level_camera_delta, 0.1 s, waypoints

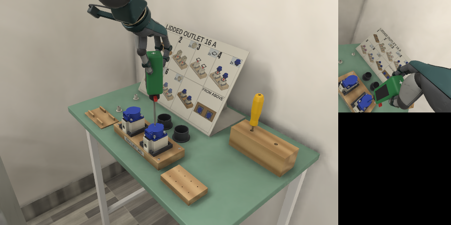R -39 307 706, 1 100 3, 65 -3 76, 37, tips 2 22 122, 26 71 125, 8 76 125. Base. Camera 608, 0 54 84, 100 -1 0

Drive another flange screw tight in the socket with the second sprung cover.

R499501478500503500485t513537487i495478493m500483495 B500500500
